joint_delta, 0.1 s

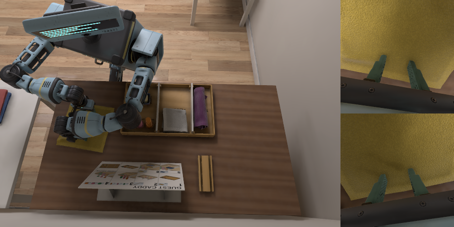R joints 115 17 -94 116 84 -87 87, 373 -16 24, -1 -1 -100, 22 -98 0, 46. L joints 118 12 -97 82 90 -83 -97, 531 16 24, 0 1 -100, -22 98 1, 46. Torso joints 373. Base. Camera 682 579 1157, -37 -12 -92, -34 94 1

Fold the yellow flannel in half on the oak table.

R494500495499491504500500 L494500498499495505500500 B500500500
